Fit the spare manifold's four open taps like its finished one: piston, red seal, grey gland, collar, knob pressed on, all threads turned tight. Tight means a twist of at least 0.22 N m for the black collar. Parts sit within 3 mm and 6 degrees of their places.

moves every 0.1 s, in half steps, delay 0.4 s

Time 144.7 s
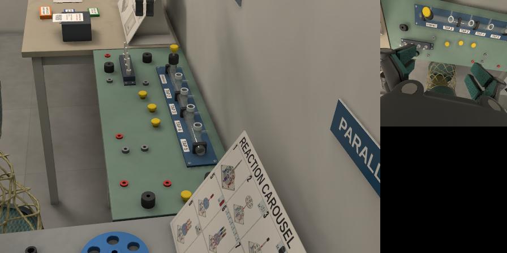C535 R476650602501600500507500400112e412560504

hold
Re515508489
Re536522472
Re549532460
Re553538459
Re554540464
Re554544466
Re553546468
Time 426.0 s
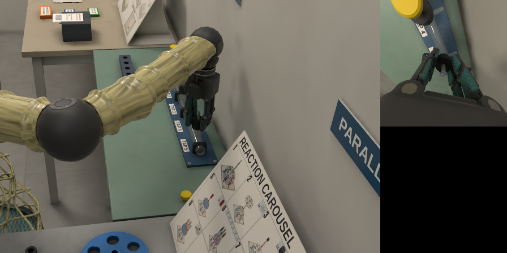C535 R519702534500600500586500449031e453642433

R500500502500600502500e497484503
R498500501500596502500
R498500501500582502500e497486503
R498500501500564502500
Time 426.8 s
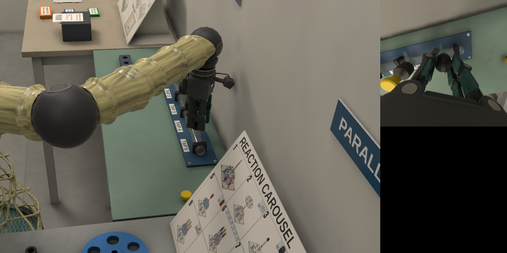C535 R519702534501600501463501407031e451636434

R498502501500550502500
R498502501500550502500e500496502
R500498502500482500500
hold
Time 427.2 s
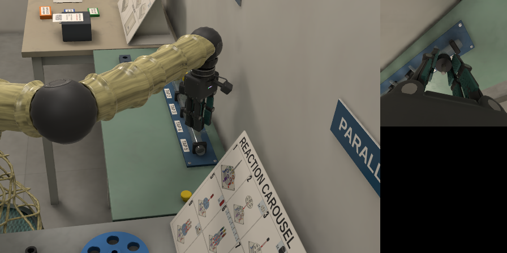C535 R519702534501600500431501428031e451634434

hold
hold
hold
R500500502500512500500
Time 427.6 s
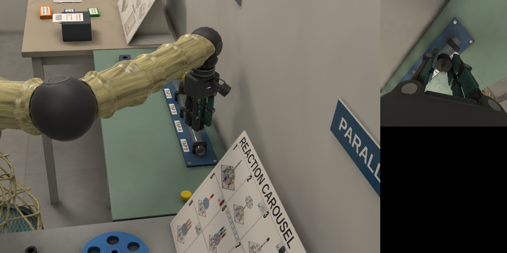C535 R519702534501600500425501434031e451632435

R500500502500522500500
R500500502500518500500
R500500502500510500500e500504498
hold
hold
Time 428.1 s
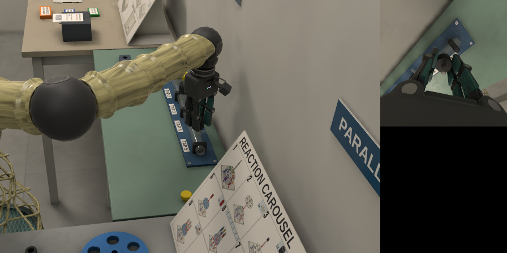C535 R519702534501600500424501435031e451632435

R500500502500500500500
hold
hold
hold
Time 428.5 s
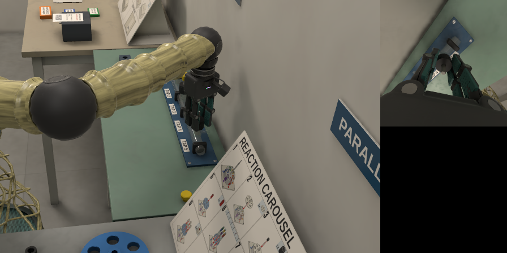C535 R519702534501600500420501440031e451632435

R500500502500500500517
hold
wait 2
R500498500
R500488500
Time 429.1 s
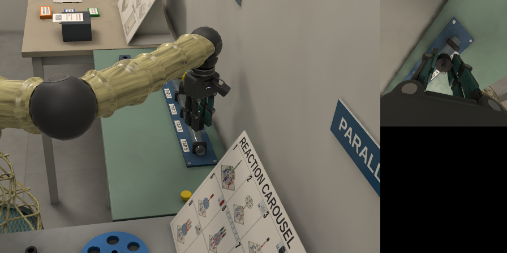C535 R519702534501600500420501440032e451632435

R498476500500502502500
R499454498500498502500
R499436494500490500500e489480495
R496436474500480500500e482488479
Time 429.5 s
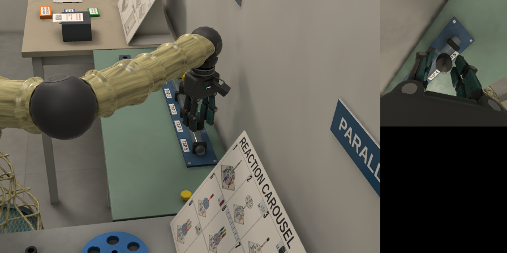C535 R519702534501600500420501440048e451632435

R493452453500474500500e476496465
R492478430500470500500e467506449
R490500415500470500500e460520435
R487518408500470500500e459528432
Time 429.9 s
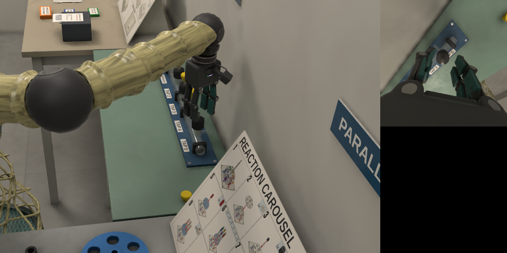C535 R518691533500600500423500436048e449628435

R490530407500470500500e458532434
R489540411500470502500e459534439
R488546413500470502500e459536442
R490552415500470500500e458538444
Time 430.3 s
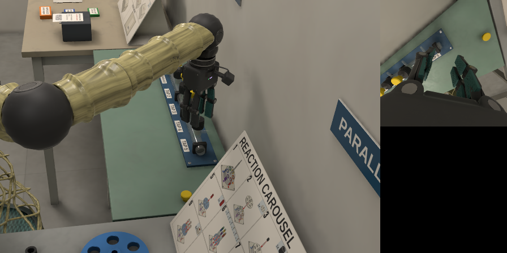C535 R516688516501600500439501421048e442629424

R489554417498470500500e459538449
R491552426498470500500e463538456
R491550436500472500500
R493540455500476500500
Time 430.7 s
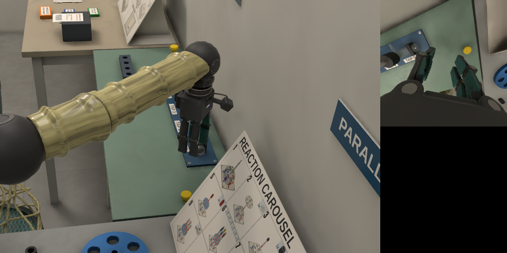C535 R514697496500600501459501409048e433637410

R496528474498482500500
R500516492498490500500
R500508498
R498504500
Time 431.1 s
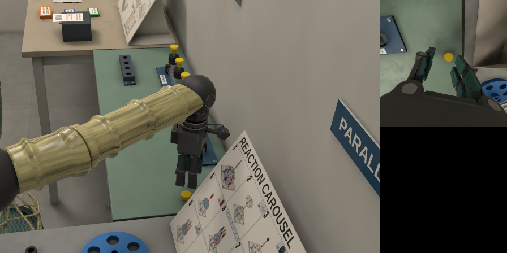C535 R512708481500600501480501402048e424645399

hold
hold
hold
R498510501
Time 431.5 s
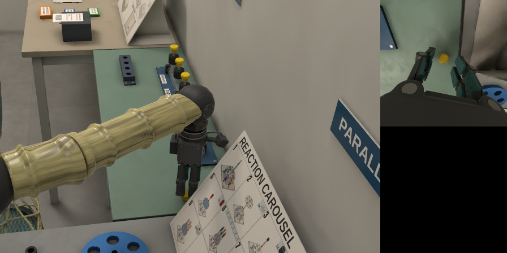C535 R512712478500600500487500401048e423647398

R496524499501502502500
R496532499
R500530502500500500500
R500520502
R500510502
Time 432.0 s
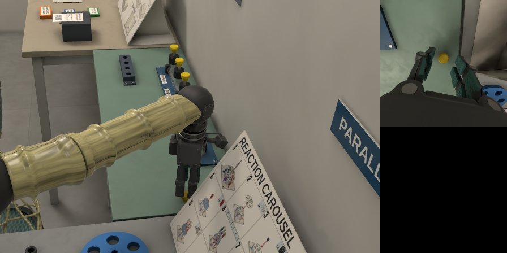C535 R512713478500600500486500401048e422647397

hold
hold
R500500502500500500460
R498500501500500500460e499506498
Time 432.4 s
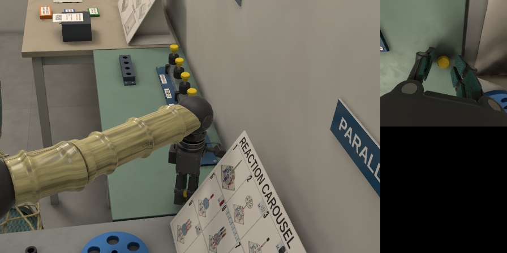C535 R512719478500600500486500401048e423649397

R498500500500500500460e499508498
R500500500500500500475
hold
hold
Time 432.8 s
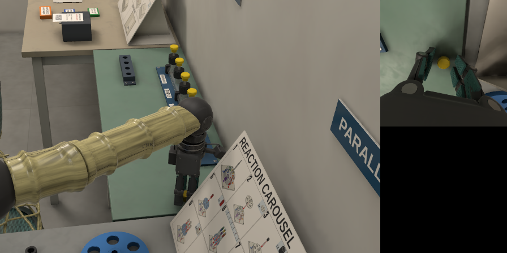C535 R512720478500600500486500401048e423649397

hold
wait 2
R500488502500498500500
R501474506500494500500
R503452523500490500500
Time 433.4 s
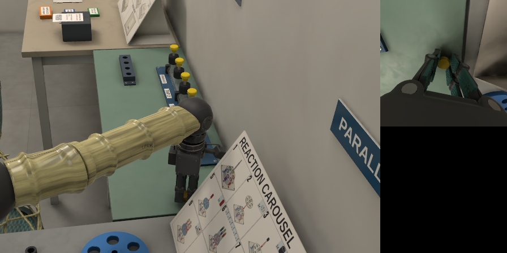C535 R511720478500600500486500401024e423650397

R504438542500488500500e520476521
R508432562498488500500e531472532
R511438575498488500500e541468543
R513442583500486500500e543464550
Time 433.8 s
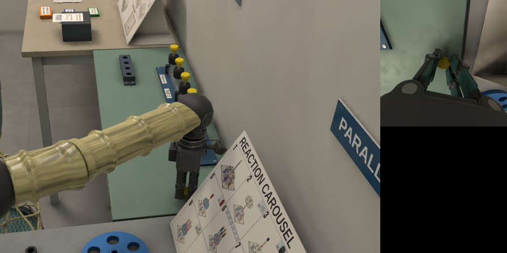C535 R512716479499600500489500401024e423649397

R510446587500486500500e544466554
R511450589500488500500e544470556
R513454592502488500500e545472560
R512460594500486500500e544474562
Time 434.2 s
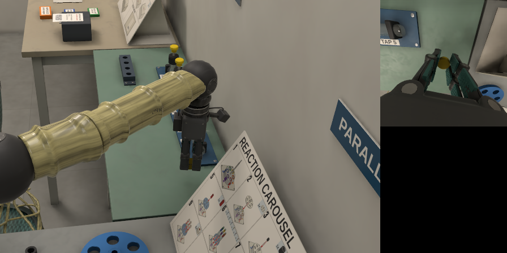C535 R514702493500600500498500400024e429643404

R510462593500486500500e543474566
R509468589500488500500e540476565
R510476579500488498500e533484558
R509488558502490499500
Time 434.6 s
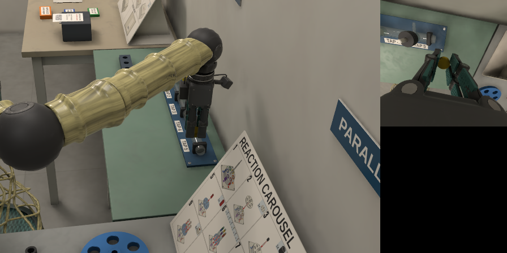C535 R516691513499600500508500400024e439636417

R504498534502492500500
R501504515
R501506504
R500506500
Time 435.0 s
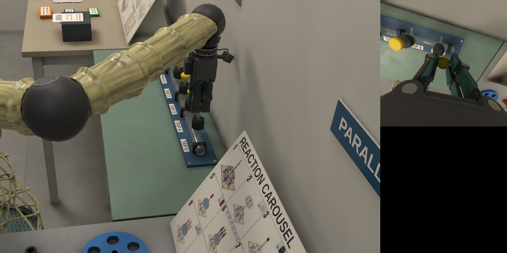C535 R518685531500600500518500402024e448631432

hold
R500502500
hold
hold
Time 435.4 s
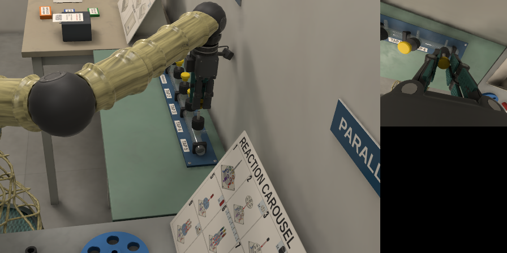C535 R519686534499600500520500402024e450630435

hold
R498504500
R500510500
R500512500
R500512500
R500510502
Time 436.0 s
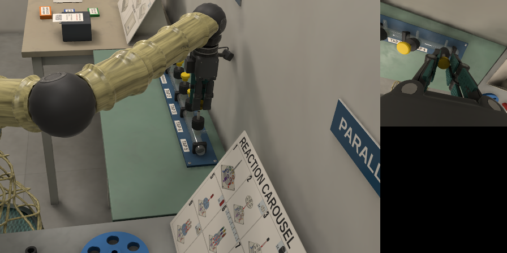C535 R519687534499600500520500402024e450631435

R500506502
hold
hold
hold
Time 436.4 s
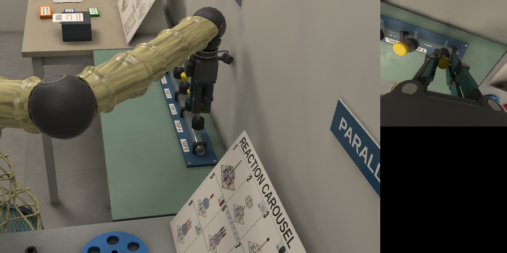C535 R519689534499600500520500402024e450631435

R500506500
R500512500e503512497
R500520500e505516497
R500524502
R500532502
R500538500
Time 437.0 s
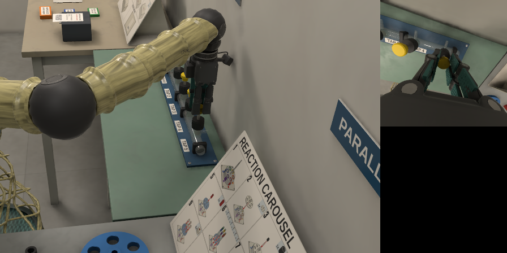C535 R519690534499600500520500402024e451632435

R500538500
R500536500
R500518500
R500500500e500502500
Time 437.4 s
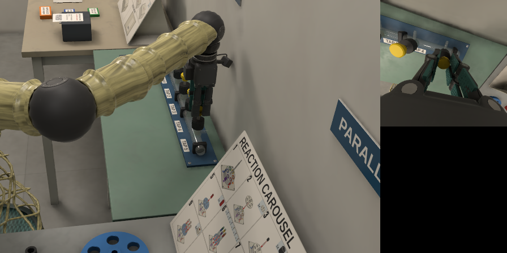C535 R519692534500600500520500402024e451633434

R500496500
hold
hold
R500498502
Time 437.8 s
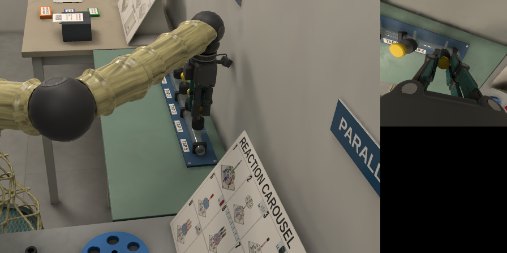C535 R519692534500600500520500402024e451633434

hold
hold
hold
hold
hold
